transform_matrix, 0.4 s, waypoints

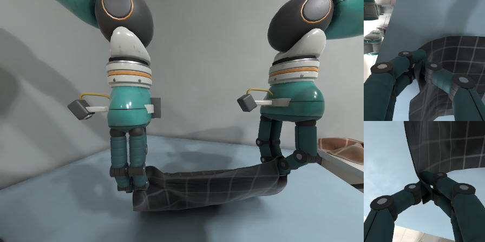R 382 -204 83, -1 -1 -100, 100 0 -1, 0, tips 0 -1 143, 12 2 147, -12 3 147. L 385 48 74, 0 -1 -100, 100 0 0, 0, tips 0 -2 143, 12 -6 148, -12 -5 147. Base. Head -5 8. Camera 194 -8 197, 99 -9 -14, -9 -100 0
right matrix: -0.002 1.000 -0.006 0.382 1.000 0.002 -0.008 -0.204 -0.008 -0.006 -1.000 0.083; gripper: 0.000; thumb: 0.000 -0.001 0.143; index: 0.012 0.002 0.147; middle: -0.012 0.003 0.147
left matrix: -0.003 1.000 0.003 0.385 1.000 0.003 -0.011 0.048 -0.011 0.003 -1.000 0.074; gripper: 0.000; thumb: 0.000 -0.002 0.143; index: 0.012 -0.006 0.148; middle: -0.012 -0.005 0.147
base: 0.000 0.000 0.000
head: -0.088 0.140

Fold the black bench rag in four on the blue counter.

right matrix: -0.001 1.000 -0.009 0.379 1.000 0.001 -0.007 -0.205 -0.007 -0.009 -1.000 0.080; thumb: 0.000 0.023 0.126; index: 0.012 -0.022 0.133; middle: -0.012 -0.019 0.133
left matrix: -0.003 1.000 0.002 0.382 1.000 0.003 -0.010 0.049 -0.010 0.002 -1.000 0.071; thumb: 0.000 -0.026 0.126; index: 0.012 0.021 0.133; middle: -0.012 0.018 0.133
head: -0.090 0.145
